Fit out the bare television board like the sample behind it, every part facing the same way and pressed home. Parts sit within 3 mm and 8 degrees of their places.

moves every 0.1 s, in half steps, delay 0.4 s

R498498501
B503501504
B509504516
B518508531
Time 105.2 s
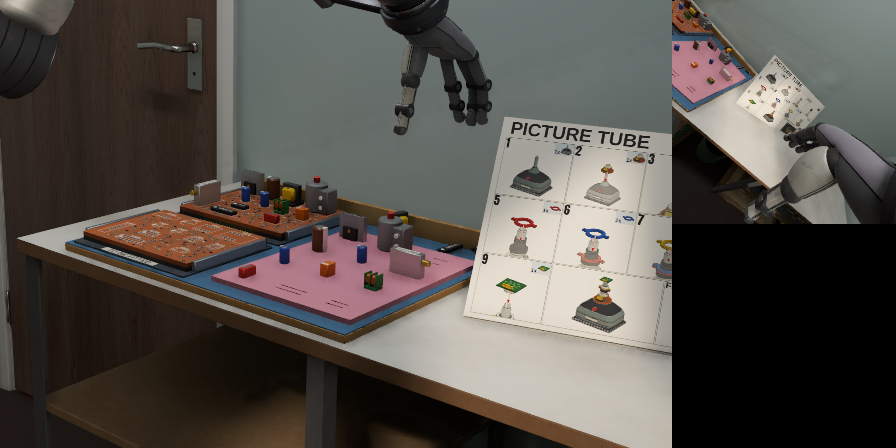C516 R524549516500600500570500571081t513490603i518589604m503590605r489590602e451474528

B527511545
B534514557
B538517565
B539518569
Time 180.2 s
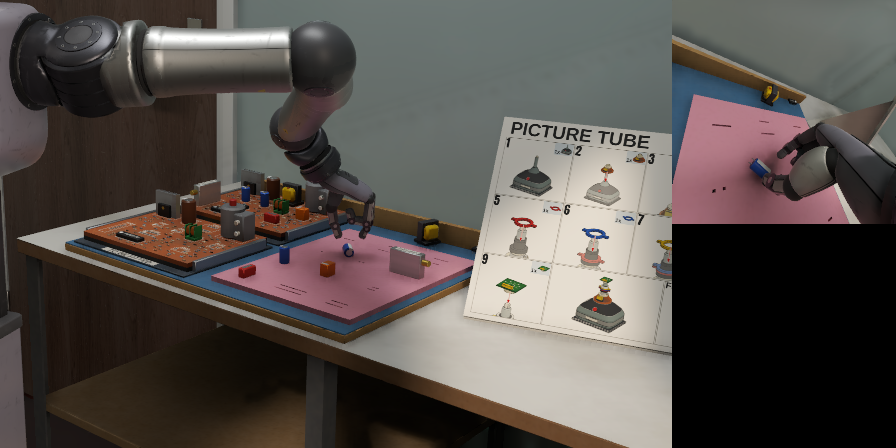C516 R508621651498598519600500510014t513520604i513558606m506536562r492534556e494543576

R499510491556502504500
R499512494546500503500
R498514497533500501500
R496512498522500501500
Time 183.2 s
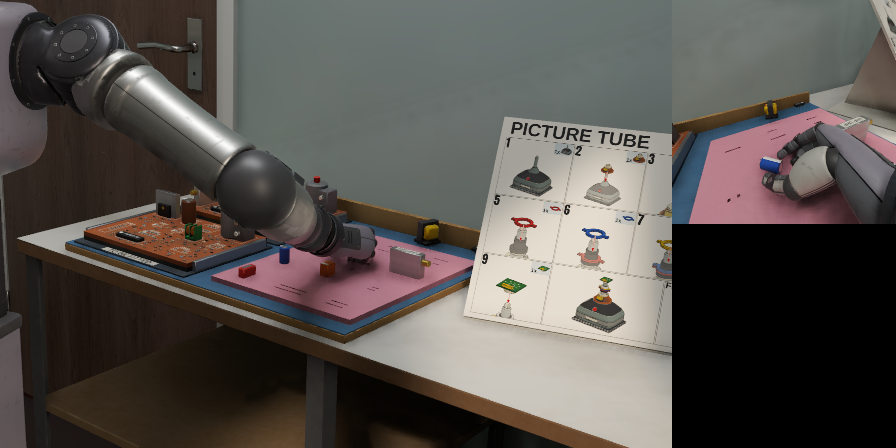C516 R507628651491558581599500511014t513521604i513558606m506536562r492534556e478576544

Rt500506498i501493497r500500499
Rt501513496i502487495m500500498r500500497
Rt502518493i503483493m500500497
R498492501t502517494
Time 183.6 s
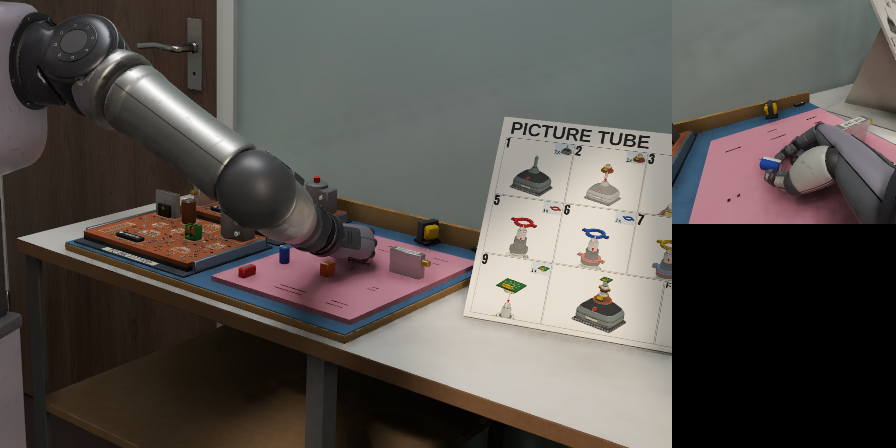C516 R507628651491558581599500511006t513526605i513551606m506536562r492534556e478576545

R498480501m500500497r500500498
R495454503497498499500t501514496i502486495m500500497r500500498
R489432504494494497500t501509497i502491497r500500498
R477420509486488496500t501507498i501493498m500500497r500500498
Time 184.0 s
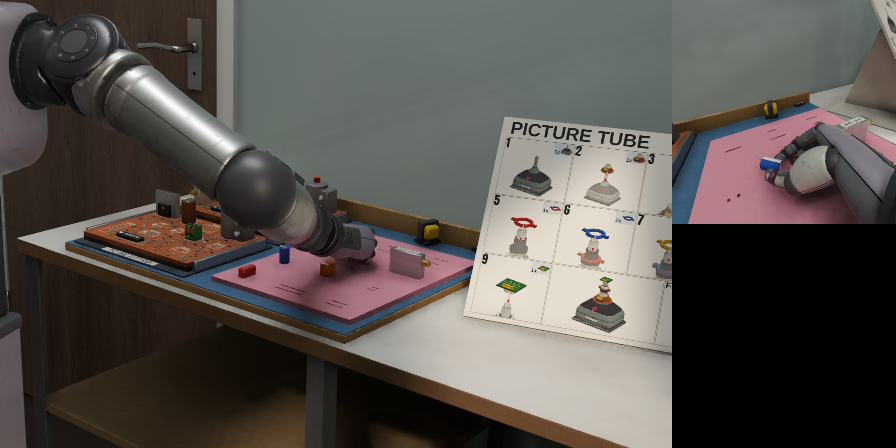C516 R507628651491558581599500511004t513527604i513550605m506537560r492534554e478576544

R464422514479482496500r500500498
R451432519471476494500m500500498r500500498
R442442523465472493500m500501498r500501498
R432450526460466487500
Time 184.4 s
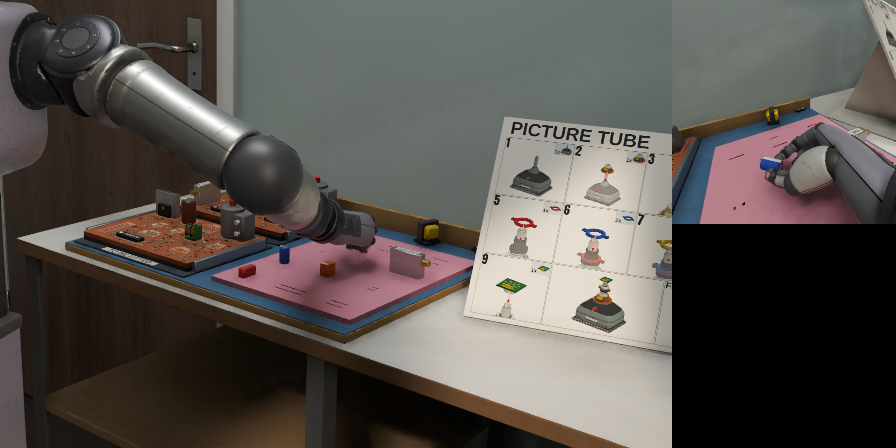C516 R507622651490559580599500512004t513527604i513550605m506537557r492534551e480570544

R421456528455462482500t501508498i501491498
R411462529450456478500t501510497i502489497m500500499r500501499
R403470532447454473500t501508498i501491497
R399478534447452469500t501510497i502490496
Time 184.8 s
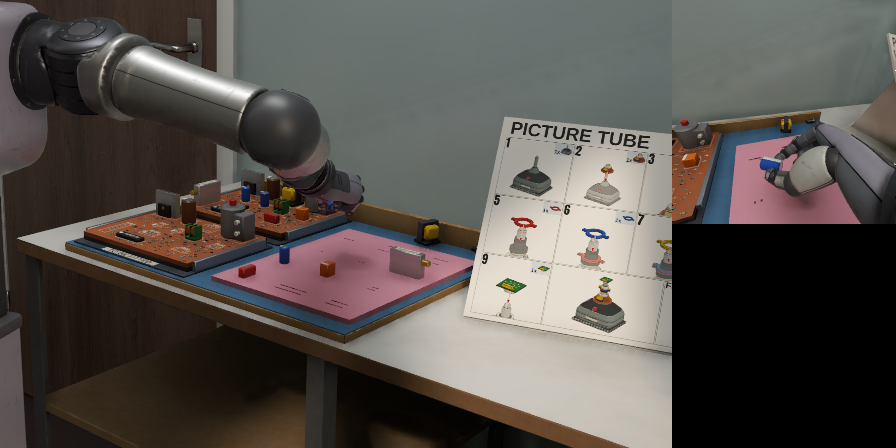C516 R499610654483572568597500525005t513526604i513550605m506537555r492534549e485558546

R398484535449450465500t501509498i501492497r500501499
R396490533453450460500t501511497i501490497
R396496533457452455500t502512496i502488496
R395504531460452452500t501514496i502486495
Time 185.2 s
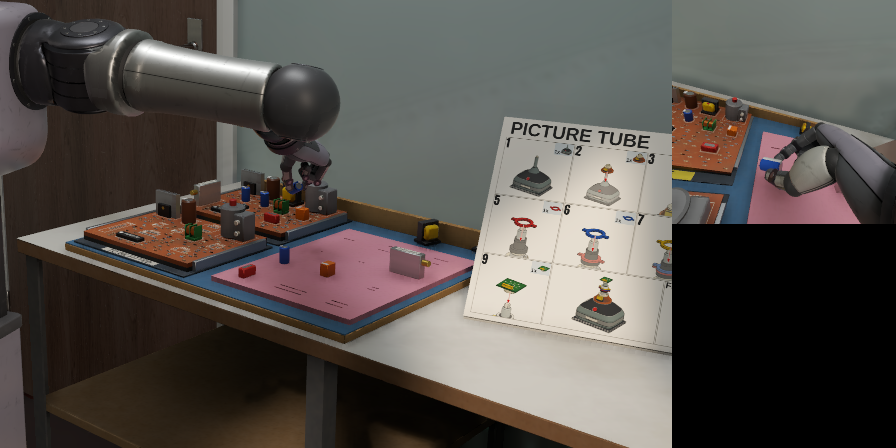C516 R484603658479590538587499549005t513526604i513550606m506538553r492535548e490552557

R393512531463452450500t502515495i503485494
R393522531468452449500t502516494i503483493
R393532528471452447500t501511497i502488496
R397552526477452446500t501507498i501493498
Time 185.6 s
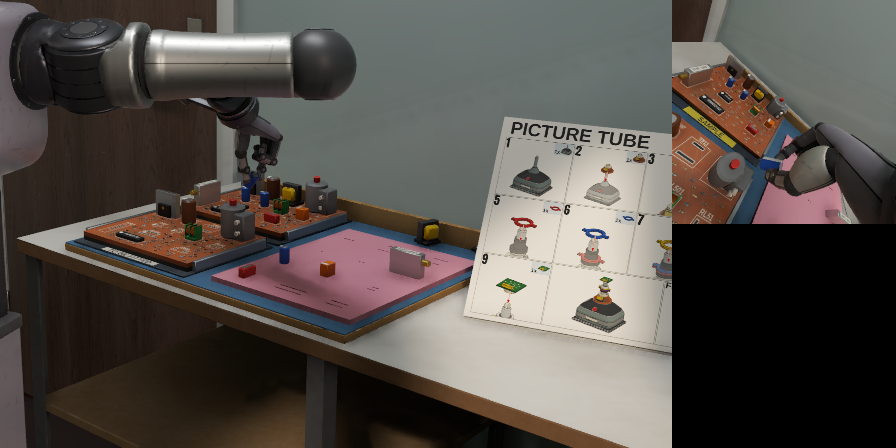C516 R466602663496600505567499574005t513527604i513550606m506538553r492536547e494544581

R404570522484456449500
R429574514490468464500e415536601
R457564507495482480500e442544560
R482542501498492492500t501508498i501491497
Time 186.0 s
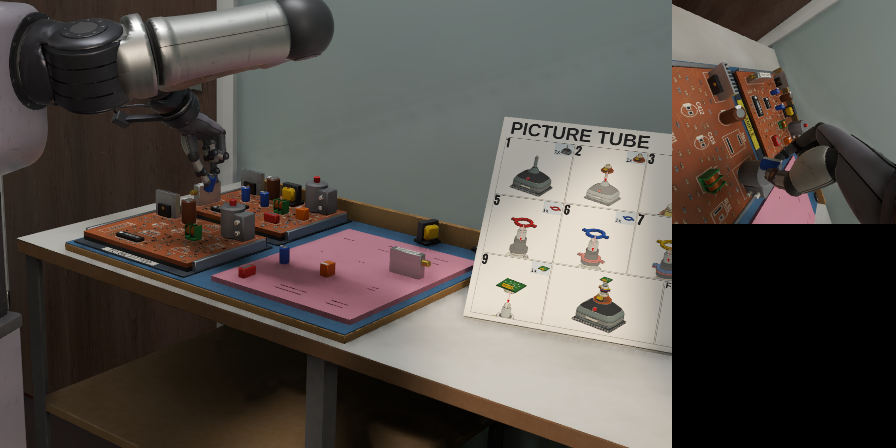C516 R449605668530595487542499591004t513527604i513550605m506538553r492536547e485536612

R493524500i501492497
Rr500500501
hold
hold
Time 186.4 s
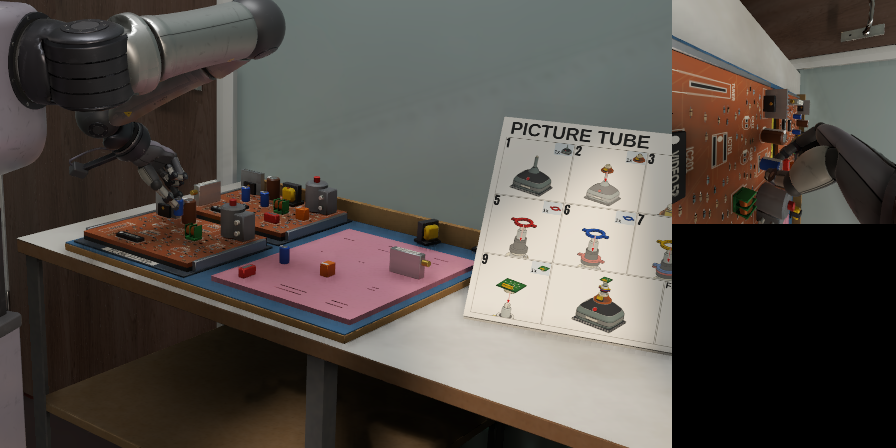C516 R436617671555583488522499598005t513526604i513550606m506538553r492536547e469541633

hold
hold
hold
R499500498
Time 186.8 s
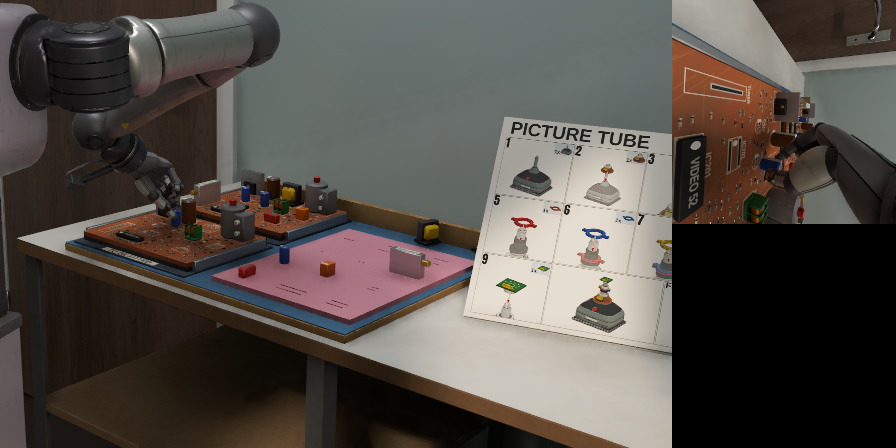C516 R436620671556582489520499598005t513526604i513550605m506538553r492536548e468543634

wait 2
R499500498501496497500
R499502498502490496500
R500504500501486495500
R500504500502486496500
R500506500
R499508498
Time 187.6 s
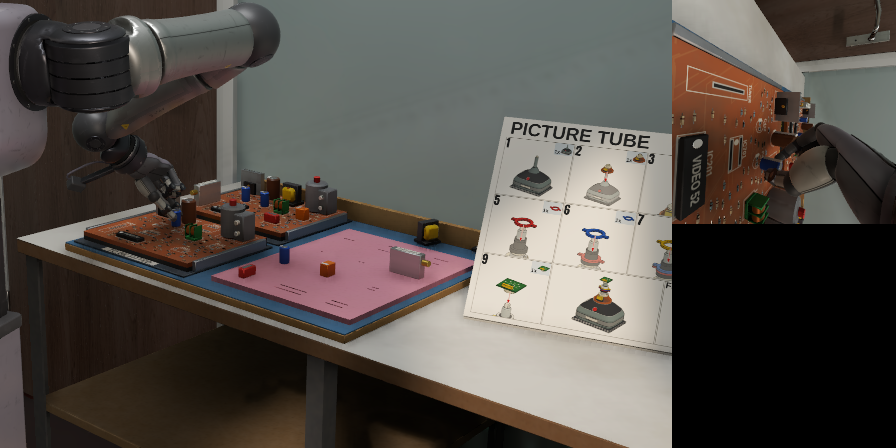C516 R436621671557582490519499598005t513526604i513550605m506538553r492536548e468543634

R497510499
R497510499
hold
hold
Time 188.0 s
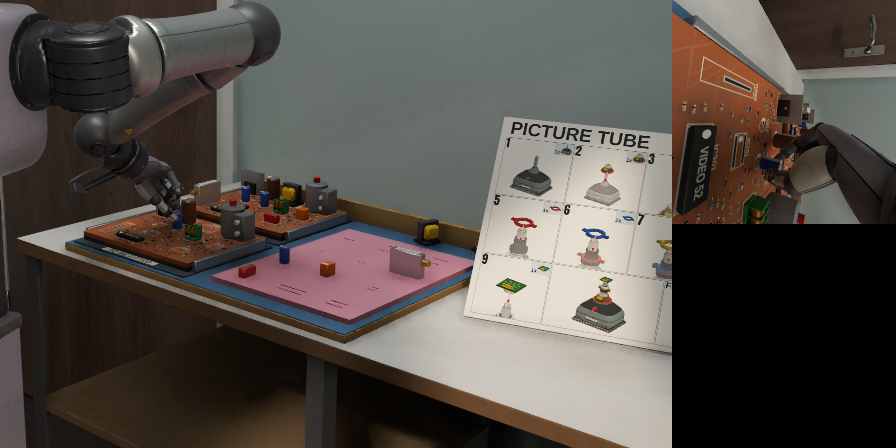C516 R436622671559581495512498599005t513526604i513550605m506538553r492536548e468543634

Rt502511497i502490497r500500499
Rt502512496i502488496
Rt502514495i502487495
Rt502518493i503481492
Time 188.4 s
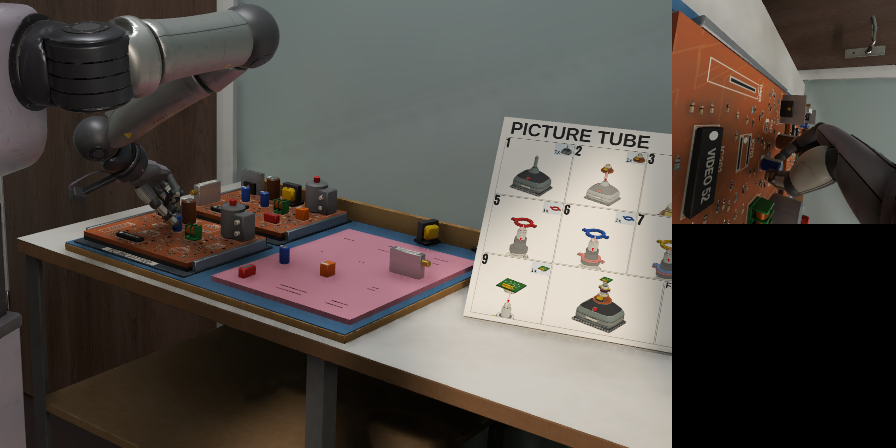C516 R436623671559581495512497599005t513526604i513550605m506538553r492536548e468544634

R500508500t504530486i506470484m500500501r500499501
R500514500t506536480i507464476r500500501
R499520498t506536479i505464475m499500500
R499522498t507537479m500500499r500500499
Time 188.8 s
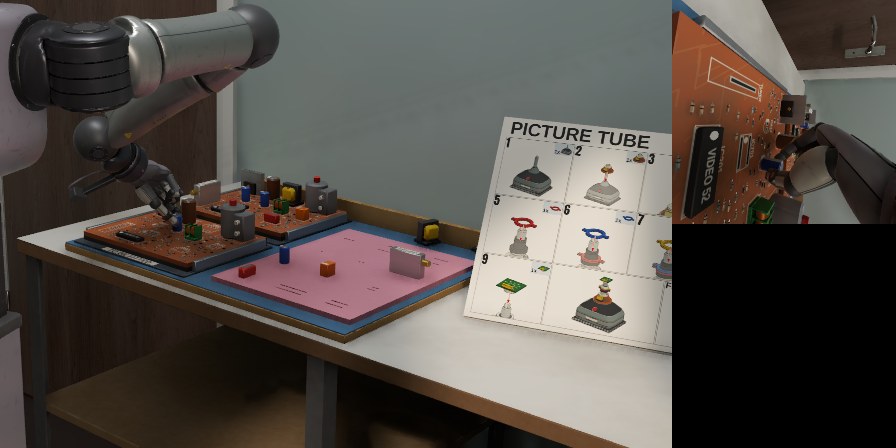C516 R436623671559581495512497599004t512527604i513550605m506538553r492536547e468544634

R502522499t508536479
R502524499
R503524498
R503526498
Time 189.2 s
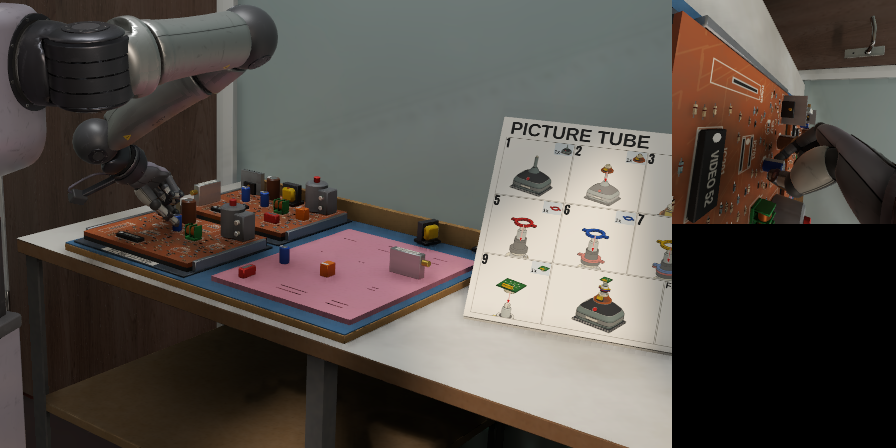C516 R436624671559581496512497599003t510528603i513549605m505537554r492536548e467544635

R504526500
R504526500
R508524498
R508524498
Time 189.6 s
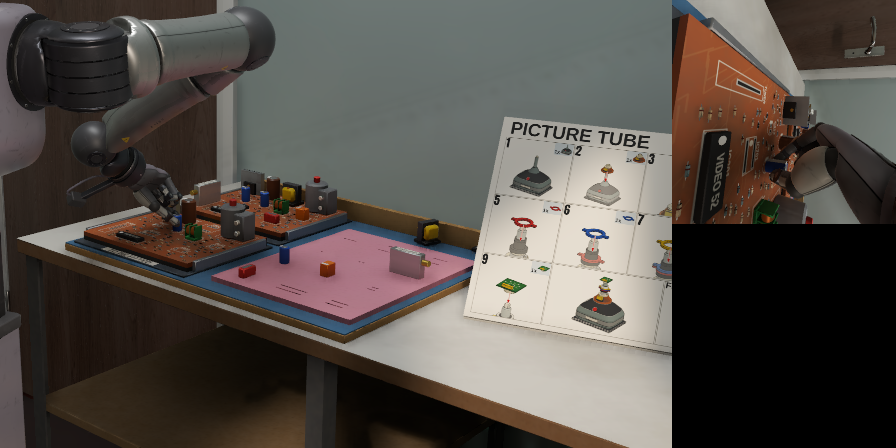C516 R435624671559580496512496599002t507530603i513550605m506537553r492536547e467545635

hold
Rt515533482
hold
hold
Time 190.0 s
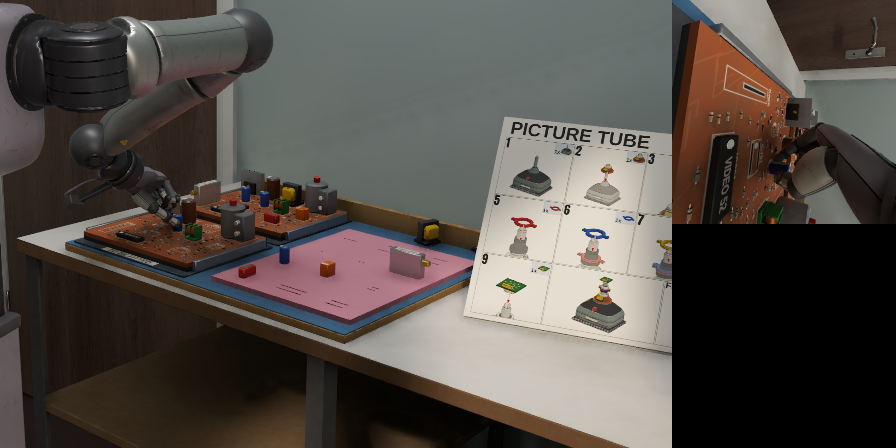C516 R435626671559581496512496599000t503531602i514548604m506537553r492536547e466546636

R511510498t514528487i506470482r500501500
R511500498t513524490i505474486
R511496498t512521492i504476488
R509494499t511519493i503479490
Rt510518494i503481492
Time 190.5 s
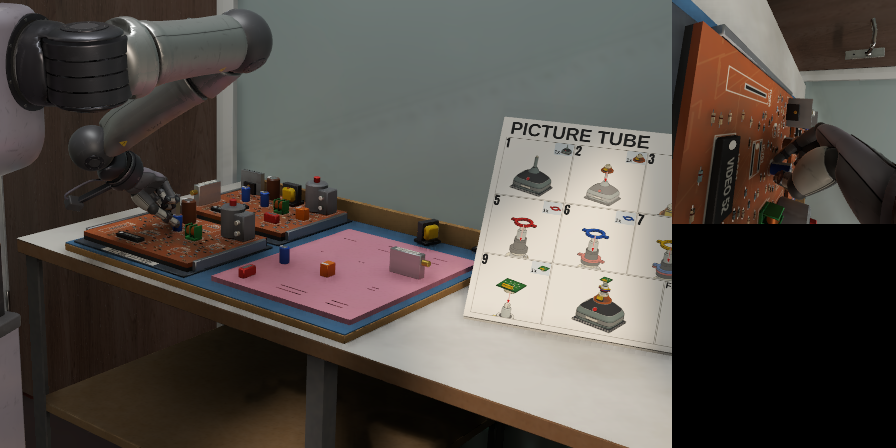C516 R434626671559580496512496599000t502531601i514548604m506537553r492536547e466546636

Rt508518494i502482492
Rt507517495i502483493
Ri503484493
Rt506516494
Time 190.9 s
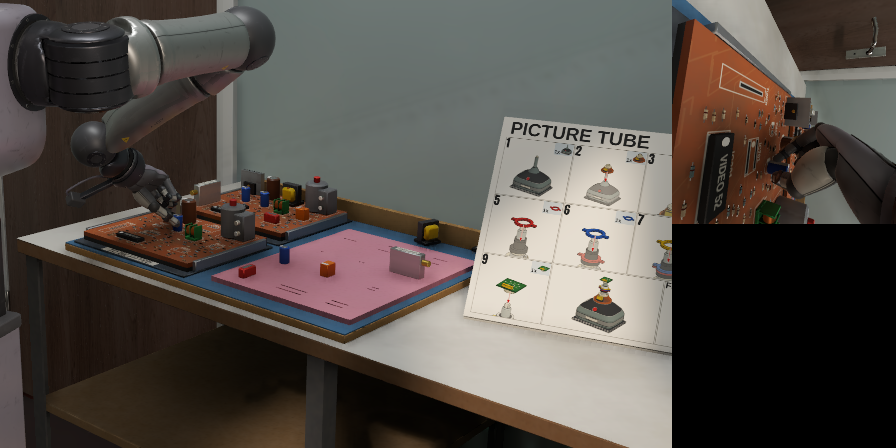C516 R435625671559581496512497599001t505529603i515548605m506537553r492537547e467545635

R503502498499502498500t505516495i499485494
R504498500502504499500t507514495
R504494500506510499500
R507490500518520499500
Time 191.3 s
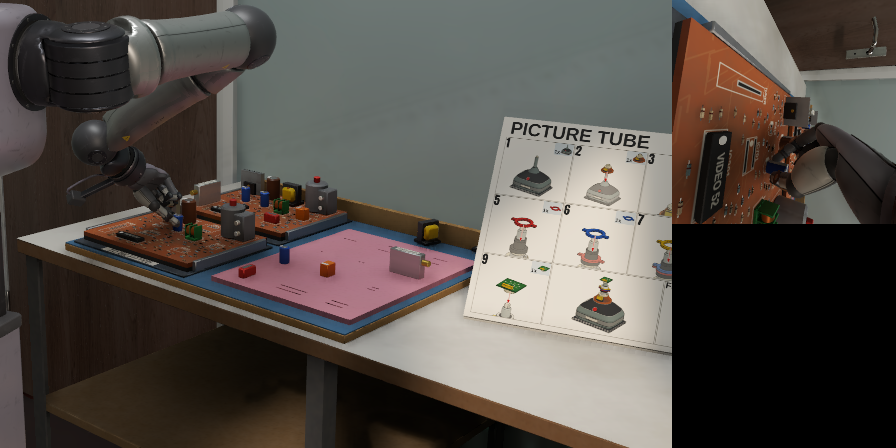C516 R435624671559581495512497599002t506528603i517547605m506537553r492537547e467544635

R508488502527532498500
R508492502536542495500t501514495i502487493e471524522
R508492502542550492500e451516531
R507496500539546491500t501510497i502492496e441508535
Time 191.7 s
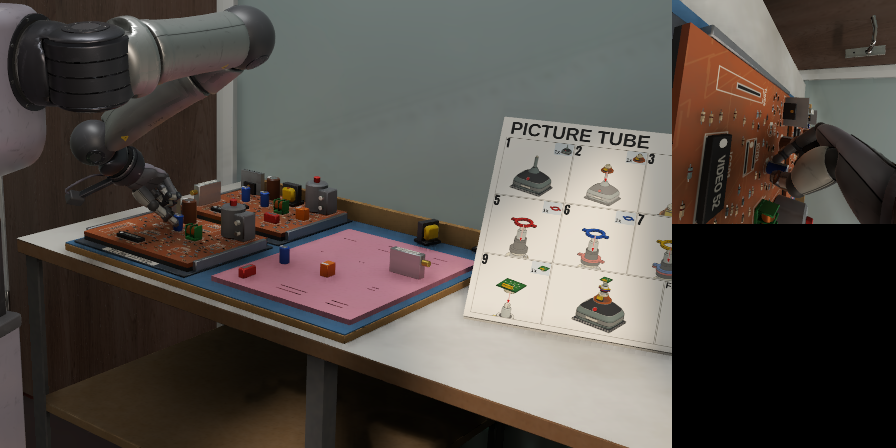C516 R435624671559581495514496599001t507528603i514546605m506537553r492537547e466545635

R507498500533538490500t501507498i500497499r500499501e447504531
R507500500523526491500t501502500i500502502m500500501e459502522
R507502500513518495500t500496502i498507504m499499510r500497509
R507502500i499504503e486500508
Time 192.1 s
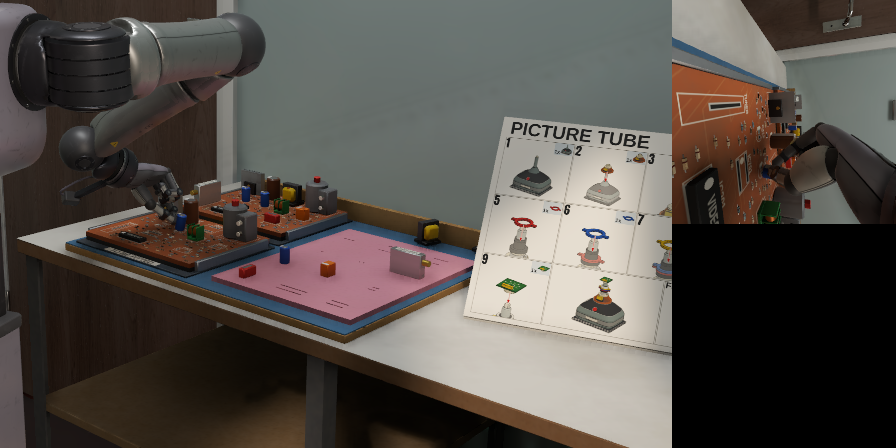C516 R435623672559581498535477591000t513532603i515540602m506537553r492537547e461548639

R506502499503504498500t500499501i499503502e495500503
Rt500507498i501496498m500501501r500500501e498500501
Rt500508498i501496498m500500498r500501498
Rr500500498
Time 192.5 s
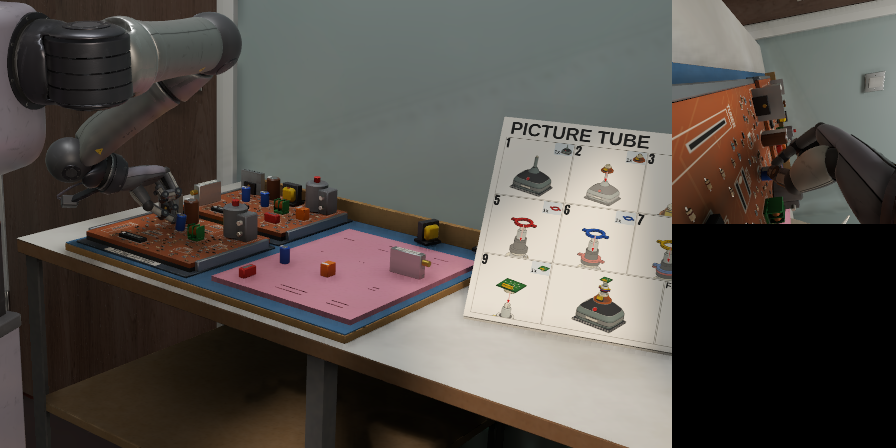C516 R436622672563578499549461578000t513530604i515541604m506537555r492535549e454548643

Rm500500497r500500498
R497500499500500504500r500500498
R493498500499500510500
R494490501499498522500e510458494
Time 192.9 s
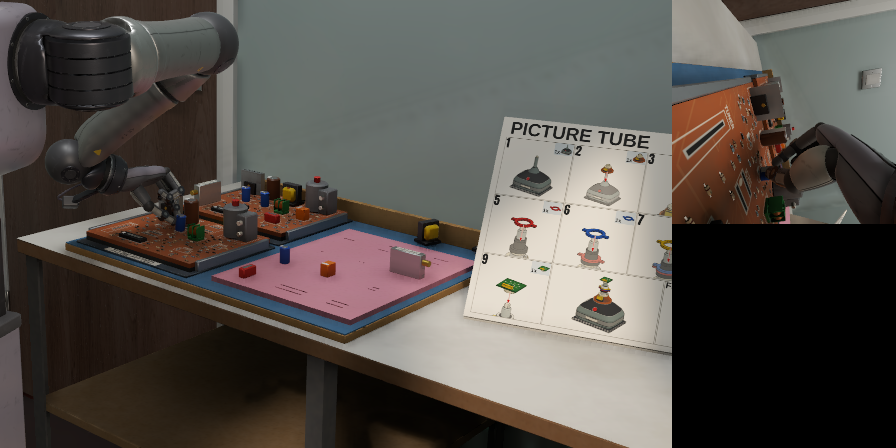C516 R436622672563578499550460576000t513529604i514543604m505537561r492534554e453548644

R498480501499496533500e523432484
R503472498499496542500t500505498i500496498m500500499e538422470
R509470495499496545500t499501501i499501501m500500504r500500504
R510478494499498538500t500502501i500500501
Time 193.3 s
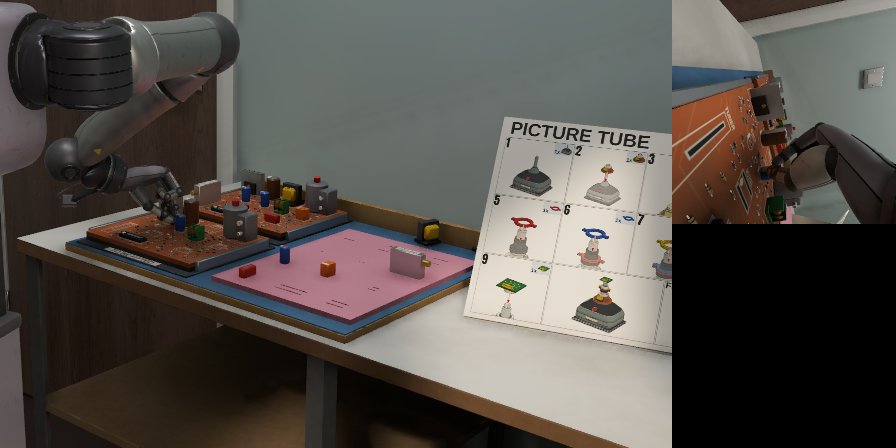C516 R435622672561579499552461576000t513532604i515542604m505537558r492534552e453548643

R507488496500498523500t500502501i500499501
R502496499t500502500i500499500
Rt501509497i502491497m500500499r500500499
Rt502516494i503484493m500500497r500500497
